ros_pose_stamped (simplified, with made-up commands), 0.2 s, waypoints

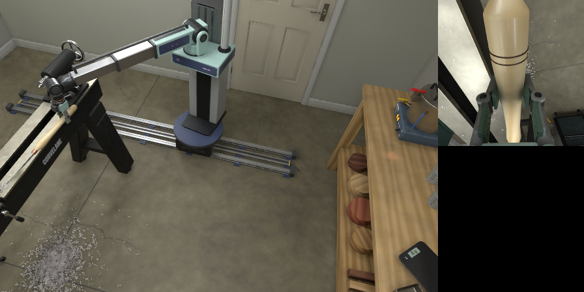R 863 -414 34, 8 -2 -100, 0 100 -2, 30. Base. Camera 1646 847 1381, -58 -23 -78, -42 90 5
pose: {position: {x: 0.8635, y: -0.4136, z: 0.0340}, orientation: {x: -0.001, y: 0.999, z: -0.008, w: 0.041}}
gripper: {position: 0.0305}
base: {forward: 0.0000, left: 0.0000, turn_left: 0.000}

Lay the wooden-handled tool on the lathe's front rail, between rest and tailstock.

pose: {position: {x: 0.8633, y: -0.4720, z: 0.0079}, orientation: {x: -0.065, y: 0.997, z: -0.051, w: -0.011}}
gripper: {position: 0.0203}
